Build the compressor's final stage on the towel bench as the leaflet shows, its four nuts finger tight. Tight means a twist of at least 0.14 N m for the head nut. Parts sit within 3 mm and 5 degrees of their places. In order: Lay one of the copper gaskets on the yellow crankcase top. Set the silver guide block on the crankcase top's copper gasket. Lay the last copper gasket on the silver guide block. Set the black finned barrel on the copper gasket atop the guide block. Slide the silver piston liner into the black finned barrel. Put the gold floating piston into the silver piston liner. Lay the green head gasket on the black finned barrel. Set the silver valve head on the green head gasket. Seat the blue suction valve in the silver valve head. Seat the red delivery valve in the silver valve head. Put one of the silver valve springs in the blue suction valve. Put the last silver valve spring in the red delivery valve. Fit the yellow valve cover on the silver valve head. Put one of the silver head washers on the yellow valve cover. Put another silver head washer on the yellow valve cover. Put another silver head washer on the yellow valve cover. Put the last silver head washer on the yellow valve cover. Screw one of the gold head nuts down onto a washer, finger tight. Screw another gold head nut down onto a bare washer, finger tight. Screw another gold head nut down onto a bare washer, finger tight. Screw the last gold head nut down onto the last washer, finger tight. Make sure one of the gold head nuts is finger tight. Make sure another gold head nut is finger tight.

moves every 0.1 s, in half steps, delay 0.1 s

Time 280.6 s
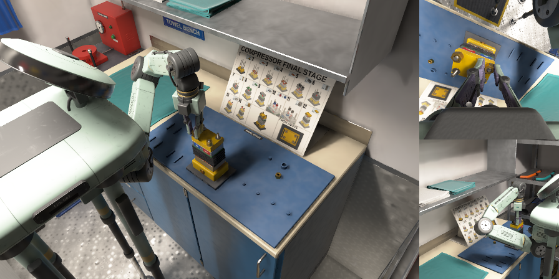C544 R472673440500600500418500557018e428656505

R501500502500604500500e498500501
R501500502500606500500e498500501
R501500502500604500500e498500501
R501500502499606498500e498502501
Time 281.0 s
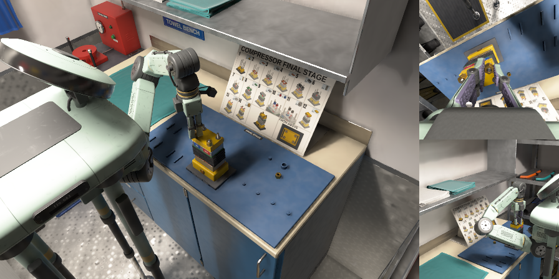C544 R472673440500600500483500599018e428656505

R501500502499606498500e498502501
R503500501500598500500e500500500
R502500499500560500500e499496498
R500500500500520500515
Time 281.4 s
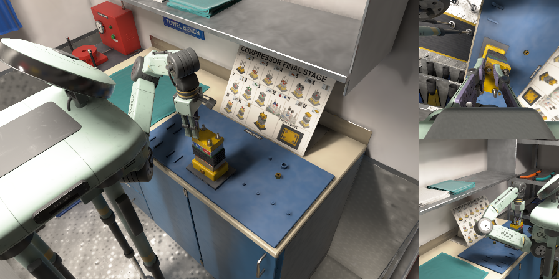C544 R472673440500600500554500584018e428656505

R500500500500502500508
hold
R500498500500500500500
R500498500500492500500
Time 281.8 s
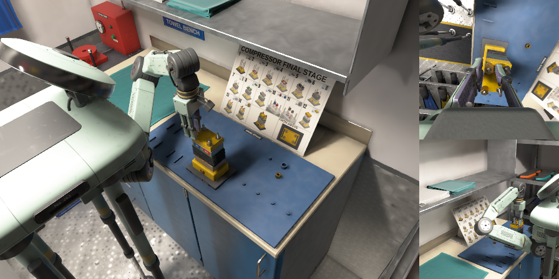C544 R472673440500600500557500582026e428656505

R500500500500456500500e459472490
R500500500500416500500e423448476
R500500500500398500500e413438464
R500500500500396500500e430450465
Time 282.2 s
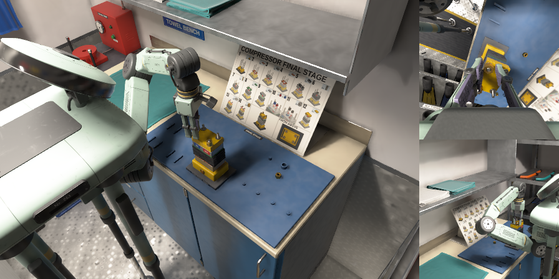C544 R472673440500600500517500599026e414646499

R500500500500396500500e465476482
R500500500499394498500e492496496
R500500500499394498500e498500501
R500500500500394500500e501502502
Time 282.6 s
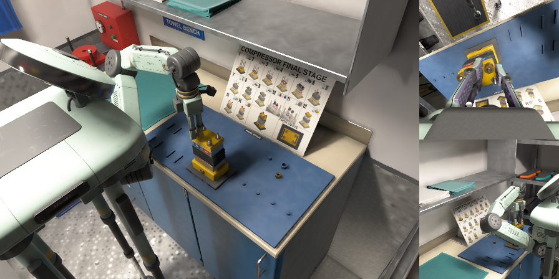C544 R472673440500600500441500581026e410643497

R500500500500394500500e503502501
R500500500500398500500e497498499
R500500500500396500500e503502501
R500500500500394500500e503502501
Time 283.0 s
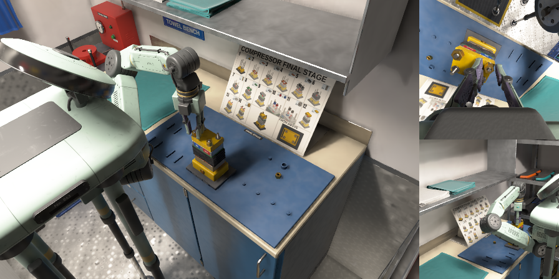C544 R472673440500600500401500513026e410643497

R500500500498396501500e497498499
R500500500498394501500e500500500
R500500500500394500500e500500500
R500500500500396500500e502500499
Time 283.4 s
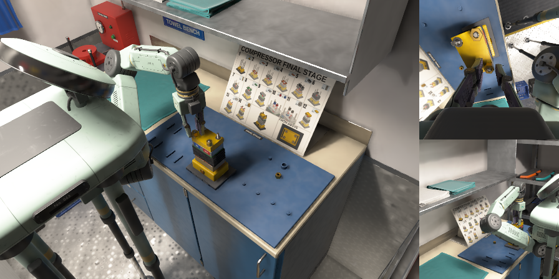C544 R472673440500600500422500438026e409643497

R500500500500396500500e503500501
R500500500500396500500e499498498
R500500500501396502500e503502501
R500500500498396501500e503502501
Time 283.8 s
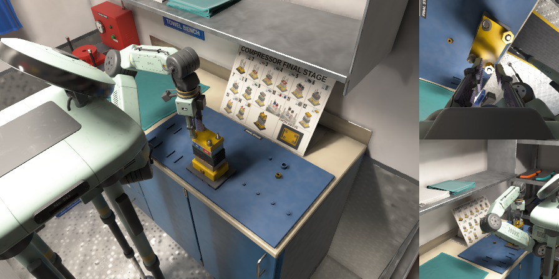C544 R472673440500600500490500400026e410643497

R500500500500394500500e497498499
R500500500500396500500e500500500
R500500500500394500500e500500500
R501500502500396500500e501502502
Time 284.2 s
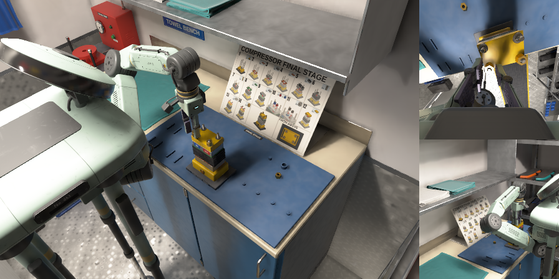C544 R472673440500600500565500424026e410643497

R500500500500394500500e501502502
R500500500500402500500e495498497
R500500500500438500500
R500500500500480500500
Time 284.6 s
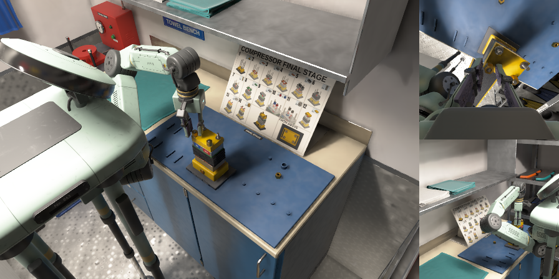C544 R472673440500600500599500487026e408642496

hold
hold
R500500500500500500483
hold
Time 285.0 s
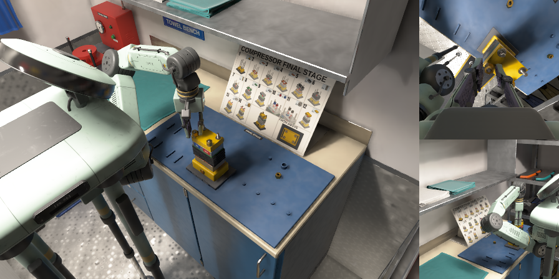C544 R472673440500600500600500491024e408642496

hold
hold
hold
hold
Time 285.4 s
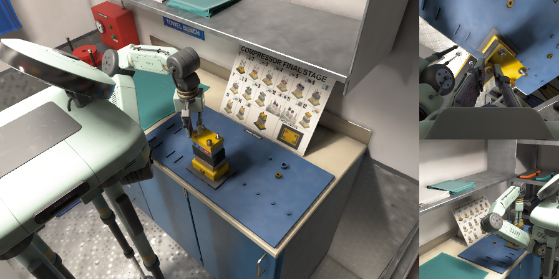C544 R472673440500600500600500492018e408642496

hold
hold
R500500500500546500500
R500500500500590500500
R500500500498604501500
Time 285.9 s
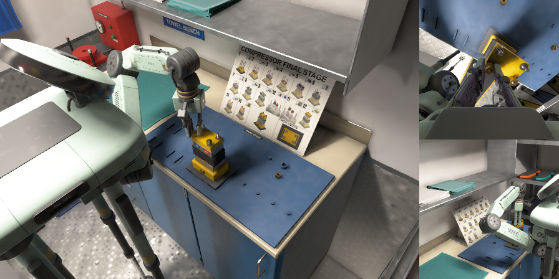C544 R472673440500600500591500459018e415647500

R500500500500606500500e569550527
R500500500500604500500e535524512
R500500500500604500500e509506503
R500500500500604500500e500500500
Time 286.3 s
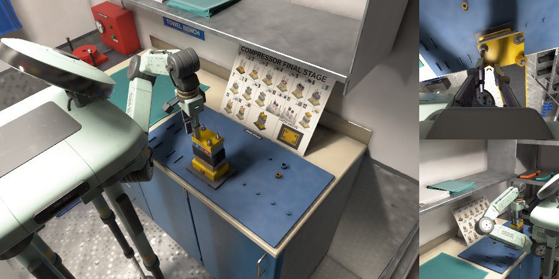C544 R473673440500600500534500406018e425654504

R498500501500606500500e493496498
R498500501500604500500e496498499
R498500501500606500500e503504501
R498500501500604500500e500502500
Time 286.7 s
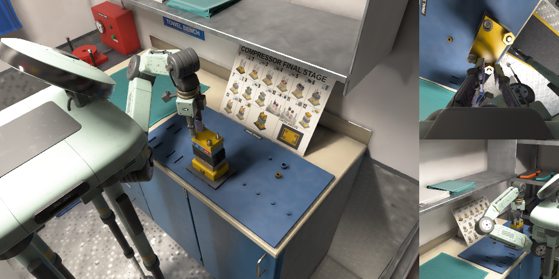C544 R473673440500600500455500411018e425654504

R499500503500604500500e502502499
R499500503500604500500e500500500
R499500503500606500500e499498498
R499500503500608500500e493496498
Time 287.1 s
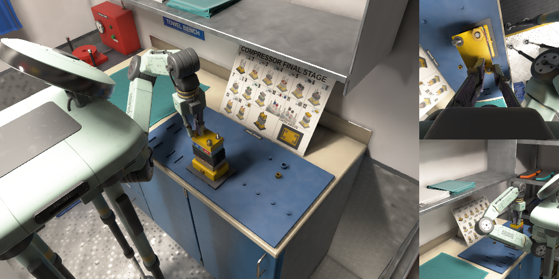C544 R472673440500600500405500469018e425654504

R501500502500608500500e496498499
R501500502500606500500e503502501
R501500502500604500500e500500500
R501500502500604500500e503502501
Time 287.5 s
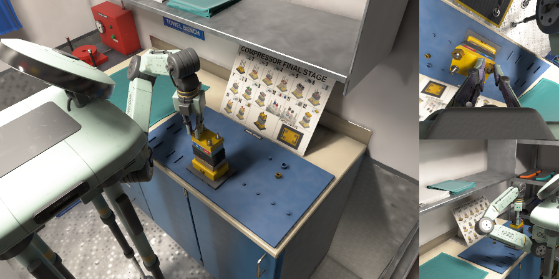C544 R472673440500600500412500548018e425654504

R501500502500604500500e518512505
R501500502499604498500e518514505
R501500502499606498500e507508502
R501500502499608498500e500502500
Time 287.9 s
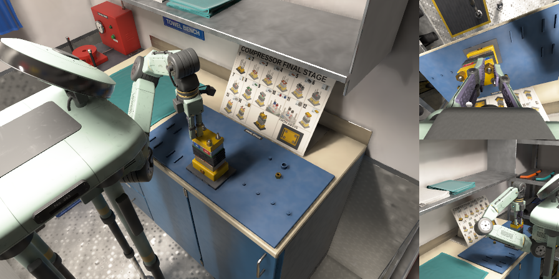C544 R472673440500600500473500596018e428656505

R503500501500606500500e500500500
R503500501500606500500e500500500
R503500501499596498500e498500501
R502500499499558498500e498500501
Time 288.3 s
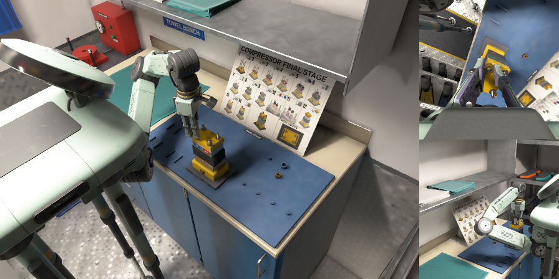C544 R472673440500600500549500587018e428656505

R502500499500522500514
R502500499500504500508
hold
hold
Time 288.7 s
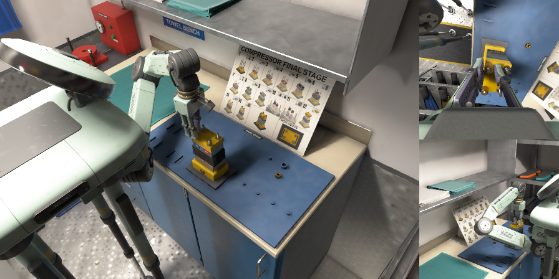C544 R473673440500600500557500582026e428656505

R498500501500492500500
R500500500500454500500e455470489
R500500500500414500500e421444474
R498498501500398500500e411436465
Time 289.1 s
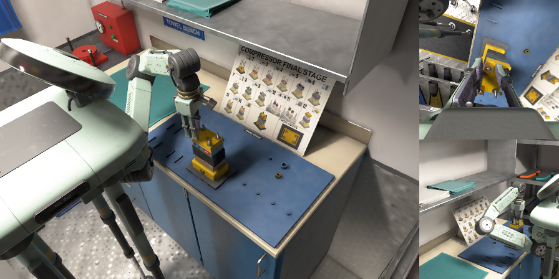C544 R472673440500600500527500596026e419650502

R500500500500394500500e430448465
R500500500500398500500e467476481
R500500500499398498500e493498498
R500500500499394498500e498502501
